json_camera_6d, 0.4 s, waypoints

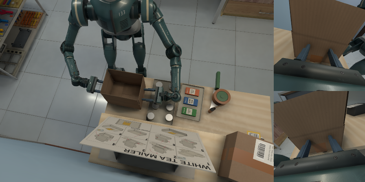R -215 -21 1255, 97 24 8, -20 92 -34, 59. L 52 24 1211, -94 -8 33, 20 -92 34, 60. Base. Camera 1228, -7 -36 -93
{"right": {"position": [-0.215, -0.021, 1.255], "rotation": [0.155, -0.311, -0.938, -0.202, 0.919, -0.338], "gripper": 0.059}, "left": {"position": [0.052, 0.024, 1.211], "rotation": [-0.280, -0.387, -0.878, 0.200, -0.918, 0.341], "gripper": 0.060}, "base": [0.000, 0.000, 0.000]}

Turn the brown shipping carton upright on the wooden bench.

{"right": {"position": [-0.228, -0.026, 1.255], "rotation": [0.161, -0.313, -0.936, -0.194, 0.920, -0.341], "gripper": 0.059}, "left": {"position": [0.063, 0.025, 1.204], "rotation": [-0.279, -0.393, -0.876, 0.201, -0.916, 0.346], "gripper": 0.060}, "base": [0.000, 0.000, 0.000]}
